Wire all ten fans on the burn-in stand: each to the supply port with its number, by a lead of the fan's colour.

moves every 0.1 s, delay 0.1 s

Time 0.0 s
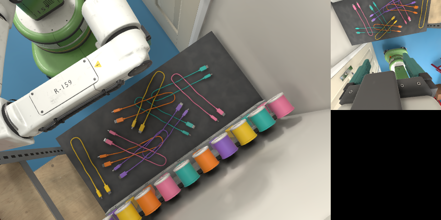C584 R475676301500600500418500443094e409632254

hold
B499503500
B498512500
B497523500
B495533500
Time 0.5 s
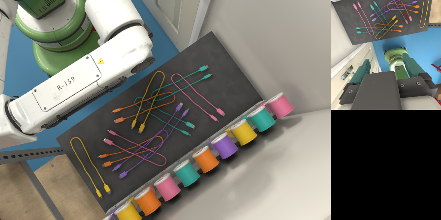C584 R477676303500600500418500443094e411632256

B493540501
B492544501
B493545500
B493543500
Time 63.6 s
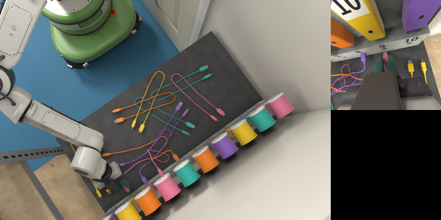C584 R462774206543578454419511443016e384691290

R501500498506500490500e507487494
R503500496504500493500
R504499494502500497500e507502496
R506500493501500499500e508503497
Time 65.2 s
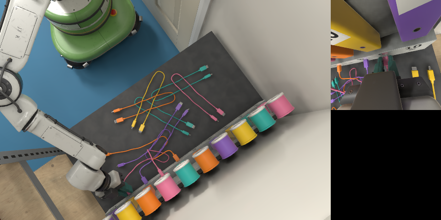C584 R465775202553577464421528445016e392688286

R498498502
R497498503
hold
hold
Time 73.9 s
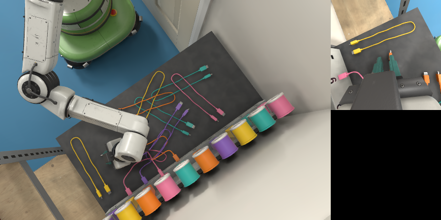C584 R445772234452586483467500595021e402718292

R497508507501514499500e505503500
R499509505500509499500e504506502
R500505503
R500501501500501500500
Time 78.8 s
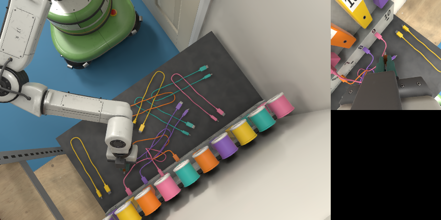C584 R463762225497587450400500505009e388699290

R510493496500481500500e495487499
R511494497500481500500e495486499
R510494497500481500500e496488499
R510494497500481499500e496487499
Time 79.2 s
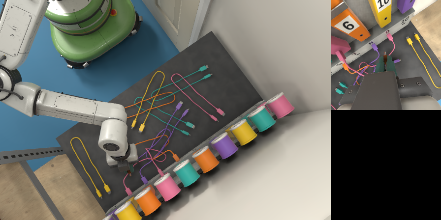C584 R467760224511587451403500476009e385694290

R509493496500481499500e496485499
R508494497500482500500e499487498
R507495498500485500500
R506496499500490500500
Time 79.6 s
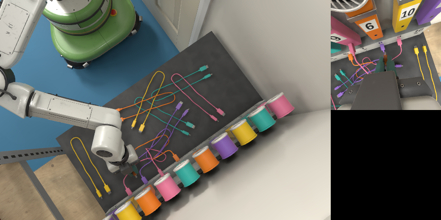C584 R471757222525586456413500450009e384688290

hold
hold
hold
R507493490
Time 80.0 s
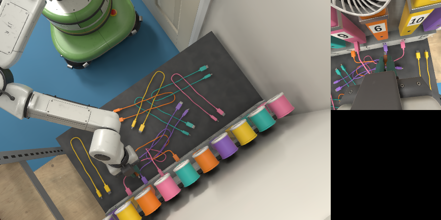C584 R473756222529586459418500443009e384687289

R514488480501500500500
R515489480
R511493484
R508496488
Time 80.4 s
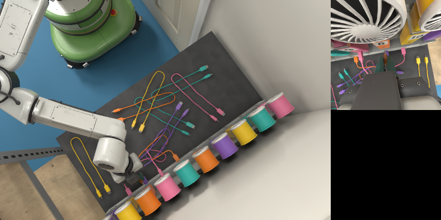C584 R477753216529587460418501443009e390684286

R507499490
R507499490499500500500e511496495
R507499489e510498496
R506499492
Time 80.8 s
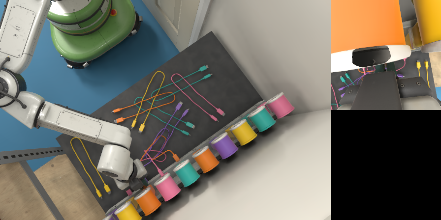C584 R480752212528587460418501443009e395683284

hold
hold
R502499497
R498499502
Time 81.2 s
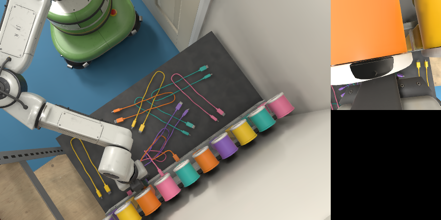C584 R480752212527588461418500443009e396683283

R498499503
hold
hold
R499498503500500500516
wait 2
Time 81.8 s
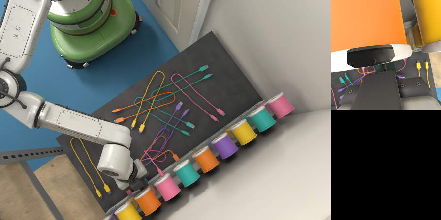C584 R480753212529587459418500443009e394684284

hold
hold
hold
hold
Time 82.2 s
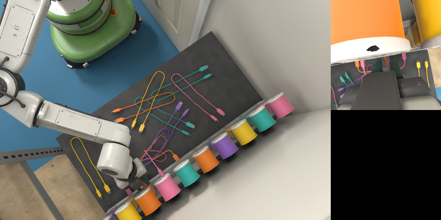C584 R479752212529587459418500443025e393684284

hold
R496495502
R490484506
R479483505500501500500e483486506
R467495498500502500500e478492510
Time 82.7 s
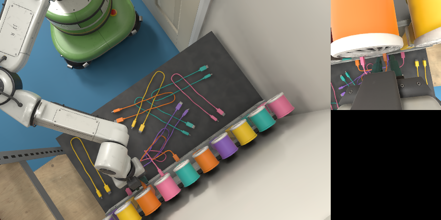C584 R478749214529587459418500443025e391682285

R461511492500502500500e480503510
R463524491500502500500
R466531491500502500500
R468535492500502500500
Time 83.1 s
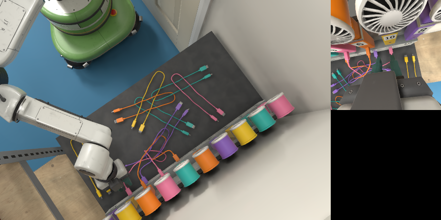C584 R463752211527587458416500445025e382683290

R468535492500502500500e492520508
R469534492500502500500e494518507
R471531492500502500500e495517507
R476526494500502500500e497513505
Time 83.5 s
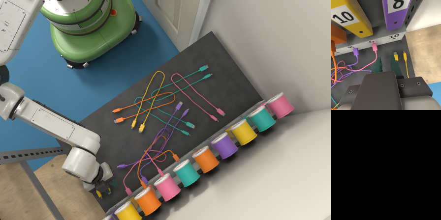C584 R451766208526587458415500447025e379691293

R484517496
R493506498
hold
hold
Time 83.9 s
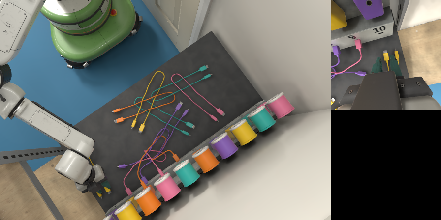C584 R442775205526587457414500449025e378695295

hold
R501506499499499500500
R502513497498498499500
R503517497497498498500
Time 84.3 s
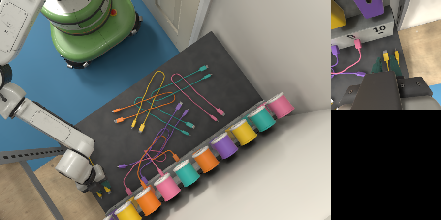C584 R442777205526586457414500448025e378696295

R502514497497498498500
R501509498
hold
hold
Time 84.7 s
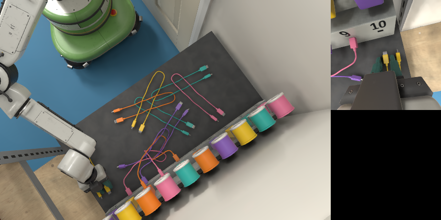C584 R443782204529584455415500447025e379701296

hold
R500499500500500500474
hold
hold
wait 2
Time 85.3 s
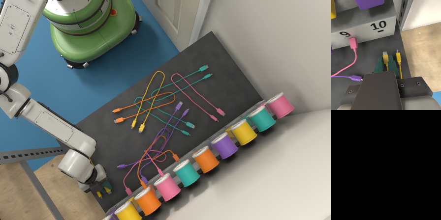C584 R443782204529584455415500447015e379701296

hold
R501492499
R502479496501499501500
R505476488502497502500e509475487
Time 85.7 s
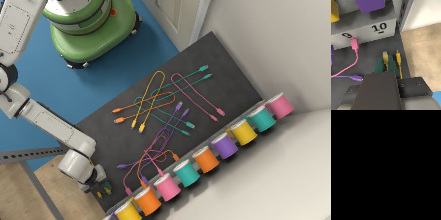C584 R443780204529584455416500446014e379701296

R510483479503496502500e523477480
R511491480503497502500e525486483
R506495490
hold
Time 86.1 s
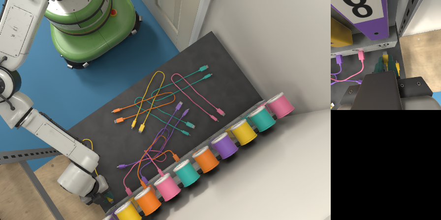C584 R446774197528587459418500443014e387692289

R499500500
hold
R501500498498500499500
R503500496496500497500
R504499495496500496500
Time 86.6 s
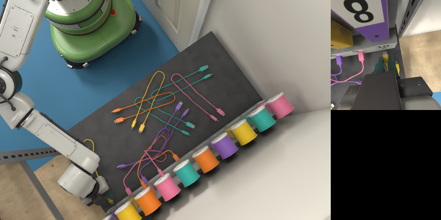C584 R447773196528587459418500443014e387693289

R505499493497500498500
R505499492
R506500492
R506499491
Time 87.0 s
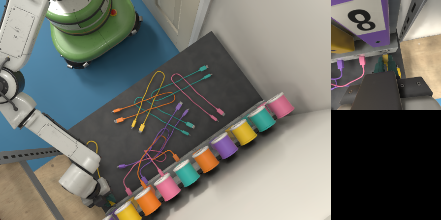C584 R449773193531584455418500443014e388695289

R508499489
R508499489
hold
hold
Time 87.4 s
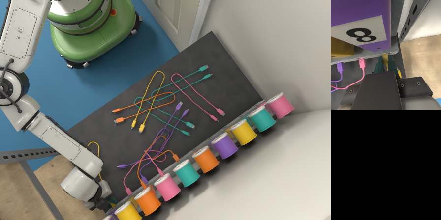C584 R450774192530585457418500443014e391695287

R501498498
R498498502e491499504
R498498503
hold
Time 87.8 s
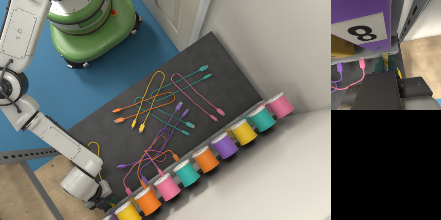C584 R450774192531584455418500443014e390695288

hold
R499499503500500499512
hold
hold
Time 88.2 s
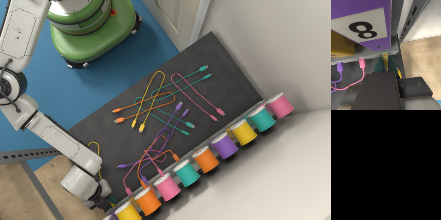C584 R450774192532583454418500443014e389695288

hold
hold
hold
R499497501
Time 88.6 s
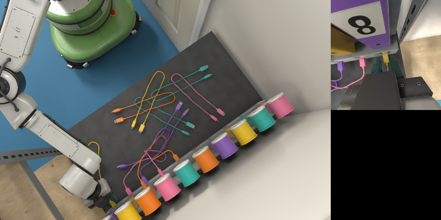C584 R449773193532583455418500443026e389695289

R496487507501502501500
R494478513501505501500
R497482513501511501500
R502493511501516500500
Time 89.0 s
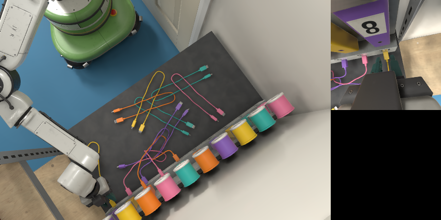C584 R448768196529584454416500446026e385692290

R506499509502518500500e502505500
R505500509502518501500
R505500510502518501500
R505500510502519501500
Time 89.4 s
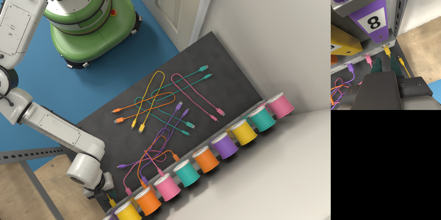C584 R449767200517585450405500468026e384694290

R505499510502519500500
R505499510502519500500e511505496
R504499510502519500500e512503495
R505500510502518500500e513502494
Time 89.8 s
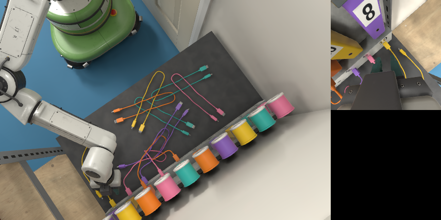C584 R451767204504587450400500493026e388697289

R505500511502518500500
R505499511502519500500
R504499511502519500500
R504500510502518499500
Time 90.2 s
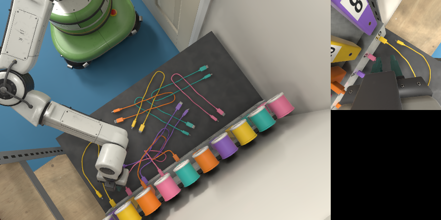C584 R453766209489588454403500524026e393699287

R505500510502518499500e515503495
R505500512502519499500e515501495
R505499512502519499500
R504499511502518499500
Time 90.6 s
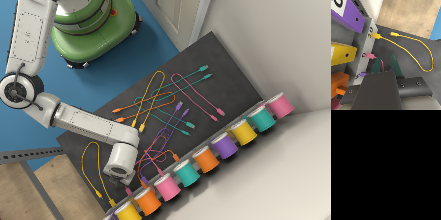C584 R455766213478590462413500550026e399700286

R505500511502518499500
R505499512502518499500
R505500513502518499500e512504498
R504499511501519498500e511504498
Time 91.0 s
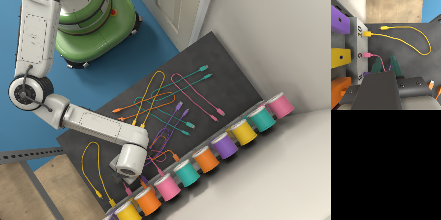C584 R458766218471591472430500572026e405703285

R505499511501519498500e510504499
R505499512501518498500e510505499
R505500511501515499500e508504500
R504500508501512499500
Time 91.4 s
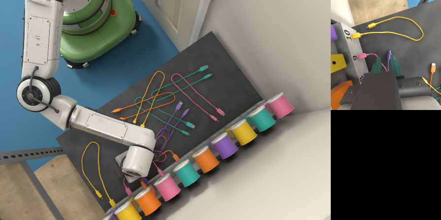C584 R460766223467593482453500588026e410705284

R502499504500507499500
hold
R500500501
hold
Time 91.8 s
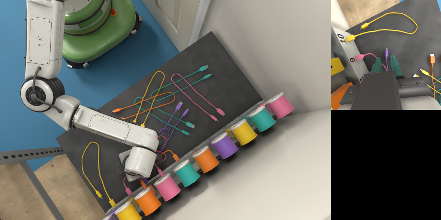C584 R461766226466593486463500593026e411706284

hold
hold
R498505499497501498497
R496511499495502496500
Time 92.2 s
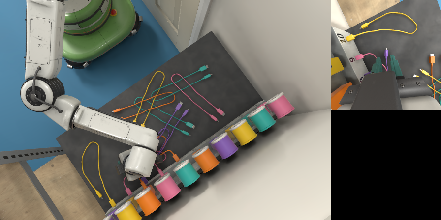C584 R461766226466593486463501593026e411706284

R496518500495502496500
R498520500497501497500
R499514500
hold
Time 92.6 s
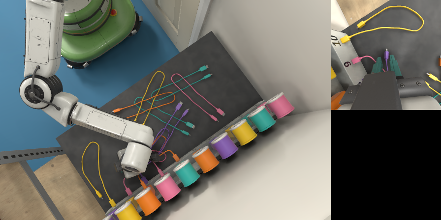C584 R459774225471594481466508594023e408711287

hold
hold
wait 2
R498507500
R496514499e499503502
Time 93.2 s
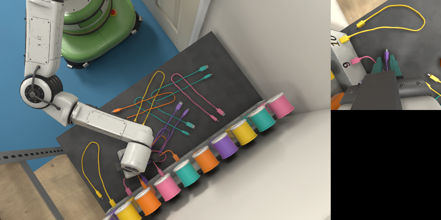C584 R459774225471594481466508594023e408712287

R495517499e500504502
R495514498e500505502
R498509499e500504502
Re500501501
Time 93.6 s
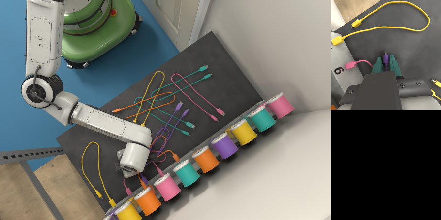C584 R457781225471594481466508594023e408714288

hold
hold
R500499500499500500476
hold
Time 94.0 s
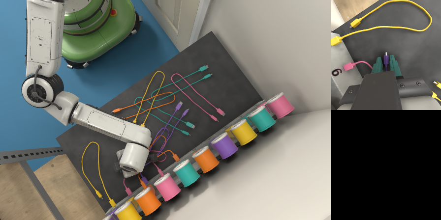C584 R457781225471594481466508594023e408714288

hold
hold
hold
hold
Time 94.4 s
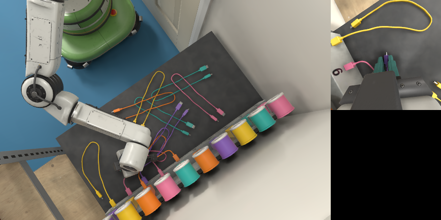C584 R457781225471594480466509593012e407714289

hold
hold
R502484501
R504468501501498501500
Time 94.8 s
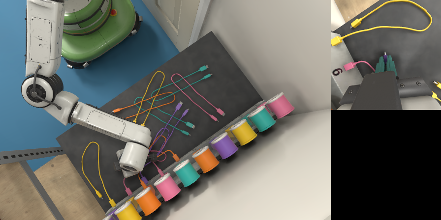C584 R457781225471594480466509593009e407714289

R501466497501491501500e493481493
R496475493500485502500e488481495
R493485490500482502500e487485498
R494492490500481502500
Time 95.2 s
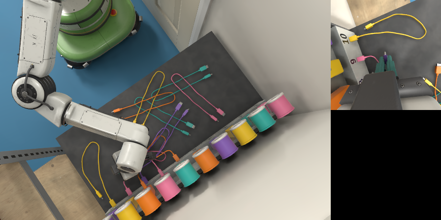C584 R457768223472593476451508587009e404708287

R494495490500481502500
R493495490500481502500
R494495490500481501500
R494495491499481501500e486490502
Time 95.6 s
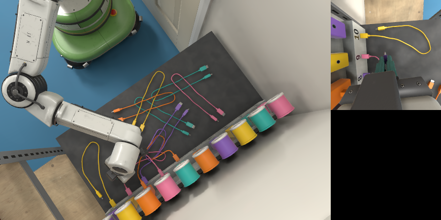C584 R454766218478592469428506569009e399704287

R494495491499481501500e486489502
R494495491499481502500e488492502
R494496491499481502500e487492503
R494495491499481501500e487491503
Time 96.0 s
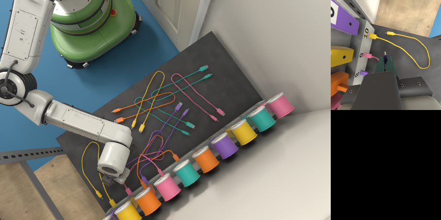C584 R452764214485591462411505546009e393700288

R495495492499481501500e487492504
R495495492499481501500e487491504
R495495492498481501500
R494494491498482501500
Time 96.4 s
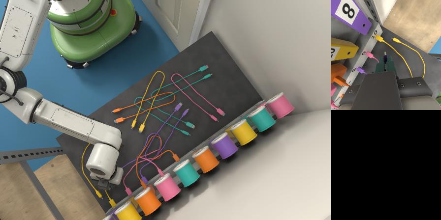C584 R450762211495591458402504519009e388696289

R494495492498481501500
R494495492499481501500
R494495492499481501500
R494495492498481501500e491490503
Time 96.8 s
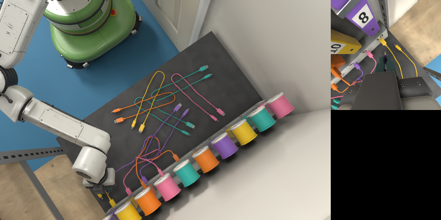C584 R447760207506590456400502491009e383694291

R494495493498481500500e491489503
R495495493498481500500
R495495493498481500500
R494495493498481500500
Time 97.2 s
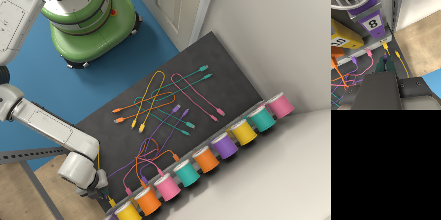C584 R445758204518588457407501463009e379690293

R495495494498484500500
R496496496499487500500
R498498498
R499499499500498500500
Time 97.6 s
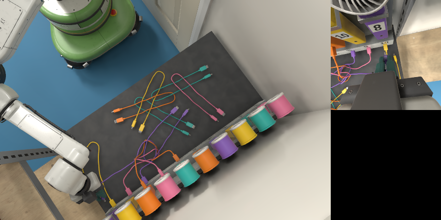C584 R443756202528587460418500443009e378687293

hold
hold
R507493490e510493493
R514488480e521491486
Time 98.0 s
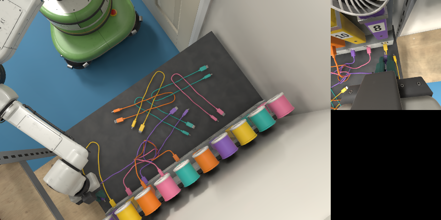C584 R443756201528587460418501443009e378687293

R515489479500499501500e524495485
R511494485e518498490
R508497489e514499492
R507499490e513500493
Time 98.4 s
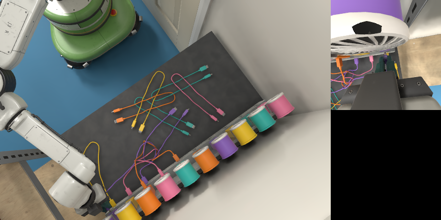C584 R449753193528588461418500442009e386685288

R507499490
R508498488
R507499490
hold
